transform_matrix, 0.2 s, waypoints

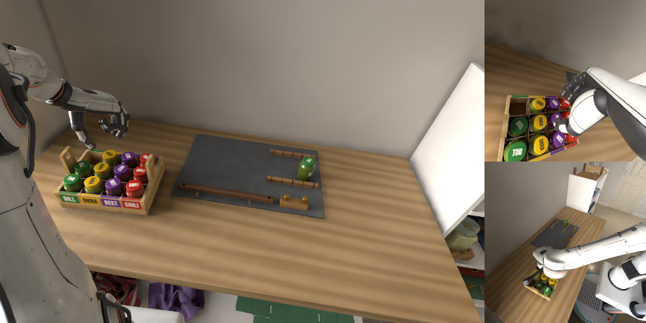R 589 223 205, 0 0 -100, 86 -52 0, 60, tips 22 25 177, 34 107 179, 9 107 178, -14 57 94, -31 55 84. Base. Camera -43 -206 743, 74 2 -67, 9 -99 7
matrix: 0.519 0.855 0.000 0.589 0.855 -0.519 -0.002 0.223 -0.001 0.001 -1.000 0.205; gripper: 0.060; thumb: 0.022 0.025 0.177; index: 0.034 0.107 0.179; middle: 0.009 0.107 0.178; ring: -0.014 0.057 0.094; little: -0.031 0.055 0.084
base: 0.000 0.000 0.000

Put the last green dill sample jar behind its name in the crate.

matrix: 0.541 0.841 0.002 0.600 0.841 -0.541 -0.012 0.169 -0.009 0.009 -1.000 0.206; little: -0.030 0.055 0.084
